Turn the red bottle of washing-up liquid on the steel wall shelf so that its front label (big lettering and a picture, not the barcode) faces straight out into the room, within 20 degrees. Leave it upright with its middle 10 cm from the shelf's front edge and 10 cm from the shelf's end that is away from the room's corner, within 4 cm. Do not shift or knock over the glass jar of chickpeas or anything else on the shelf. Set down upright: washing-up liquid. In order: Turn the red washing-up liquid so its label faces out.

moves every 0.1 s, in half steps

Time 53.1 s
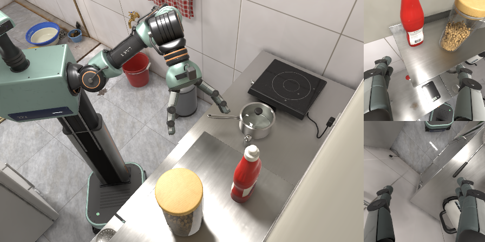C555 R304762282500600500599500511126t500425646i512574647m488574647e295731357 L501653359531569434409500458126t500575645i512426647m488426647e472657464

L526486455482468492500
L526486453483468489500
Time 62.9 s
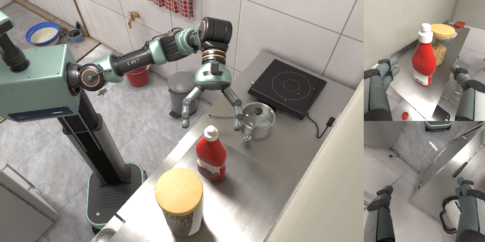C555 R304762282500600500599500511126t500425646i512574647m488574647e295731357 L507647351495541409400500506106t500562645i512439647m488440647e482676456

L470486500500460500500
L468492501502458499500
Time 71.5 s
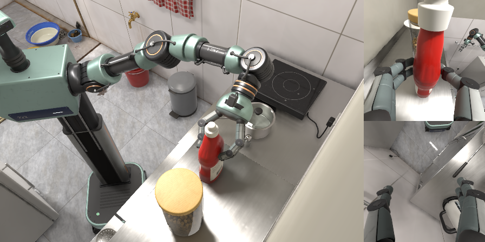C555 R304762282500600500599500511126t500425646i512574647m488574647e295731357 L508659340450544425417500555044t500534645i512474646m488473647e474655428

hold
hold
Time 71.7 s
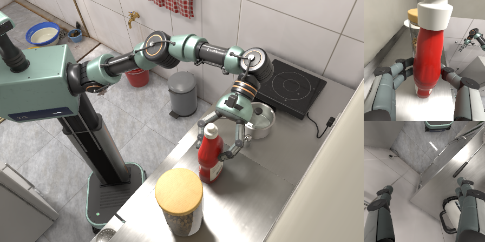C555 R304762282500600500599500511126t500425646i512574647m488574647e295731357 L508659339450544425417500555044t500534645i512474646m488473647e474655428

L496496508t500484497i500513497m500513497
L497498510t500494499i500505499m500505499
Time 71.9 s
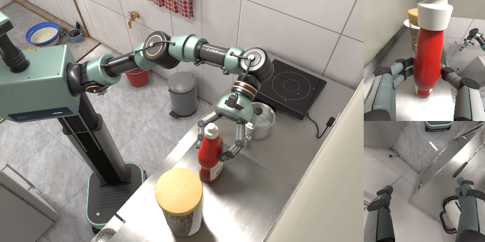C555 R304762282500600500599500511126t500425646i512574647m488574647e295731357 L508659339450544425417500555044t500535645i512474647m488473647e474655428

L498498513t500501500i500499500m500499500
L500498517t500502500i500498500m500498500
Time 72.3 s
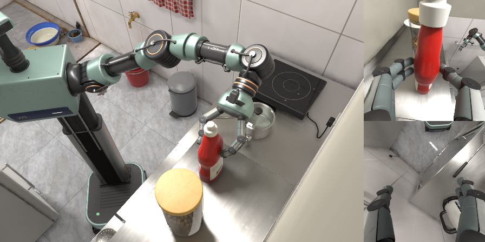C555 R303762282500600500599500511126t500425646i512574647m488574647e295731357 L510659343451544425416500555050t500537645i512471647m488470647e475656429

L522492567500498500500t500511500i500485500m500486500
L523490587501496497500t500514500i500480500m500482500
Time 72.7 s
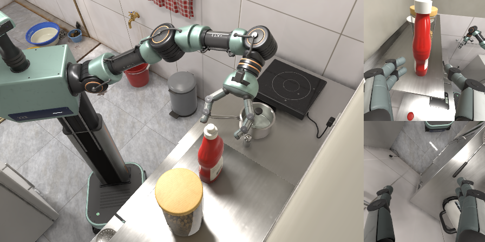C555 R304762282500600500599500511126t500425646i512574647m488574647e295731357 L515658358455546423414500551079t500550645i512453647m488454647e477658440

L496492548509480495500i500498500
L494494543511478494500
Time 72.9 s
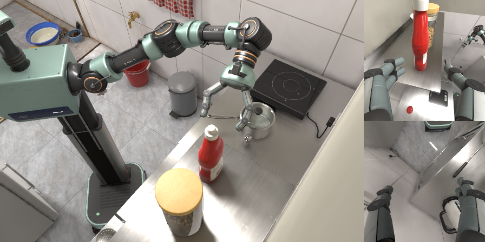C555 R304762283500600500599500511126t500425646i512574647m488574647e295731357 L515657362461549422410500544080t500549646i512452647m488452647e478662448

L493494541513476495500
L493494541513474495500
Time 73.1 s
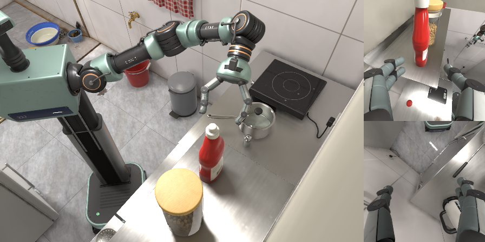C555 R303762282500600500599500511126t500425646i512574647m488574647e295731357 L515657366469553421407500536080t500549646i512452647m488452647e479666454

L491492546513472495500
L486490550513470495500
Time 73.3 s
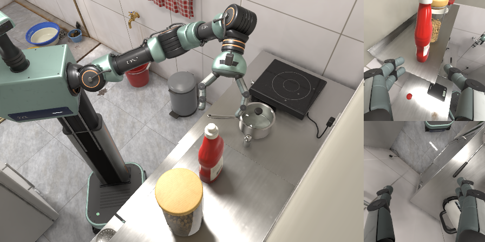C555 R304762282500600500599500511126t500425646i512574647m488574647e295731357 L515656370478557421404500527080t500549646i512452647m488452647e481672457

L481490549511474496500
L479490543509480497500
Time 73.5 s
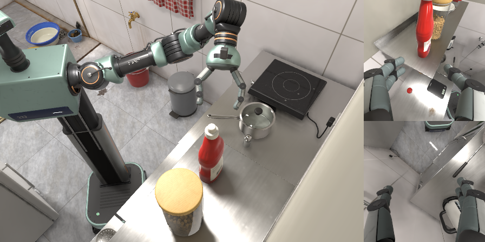C555 R304762282500600500599500511126t500425646i512574647m488574647e295731357 L513655375486560421402500518080t500549646i512452647m488452647e483679456

L484492527506490498500
hold
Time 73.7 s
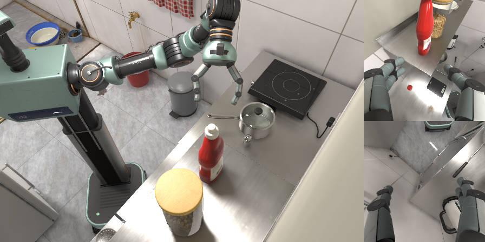C555 R304762282500600500599500511126t500425646i512574647m488574647e295731357 L512655377488561422401500515080t500549646i512452647m488452647e483682455

hold
L497500503500500500500
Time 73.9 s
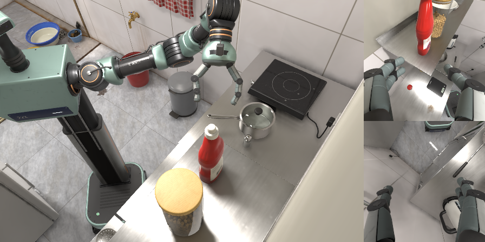C555 R303762282500600500599500511126t500425646i512574647m488574647e295731357 L512655376488561422401500515080t500549646i512452647m488452647e483682455

hold
hold
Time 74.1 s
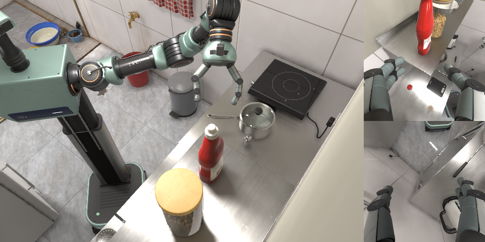C555 R304762282500600500599500511126t500425646i512574647m488574647e295731357 L512655377488561422401500515080t500549646i512452647m488452647e484682454

L495498504
hold
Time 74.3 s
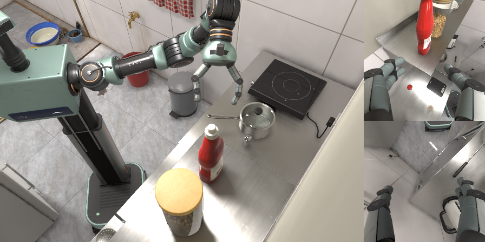C555 R304762282500600500599500511126t500425646i512574647m488574647e295731357 L512655377488561422401500515080t500549646i512452647m488452647e484682454

hold
hold
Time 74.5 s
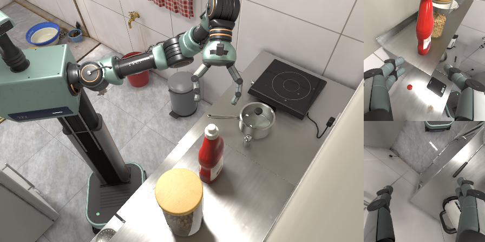C555 R304762282500600500599500511126t500425646i512574647m488574647e295731357 L512655377488561422401500515080t500549646i512452647m488452647e484683454

hold
hold
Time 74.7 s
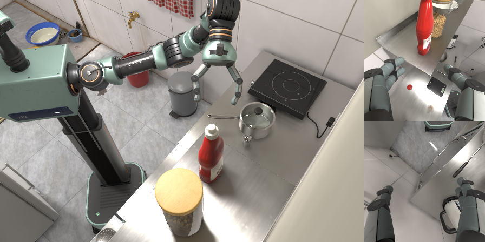C555 R304762282500600500599500511126t500425646i512574647m488574647e295731357 L512655377488561422401500515080t500549646i512452647m488452647e484683454

done
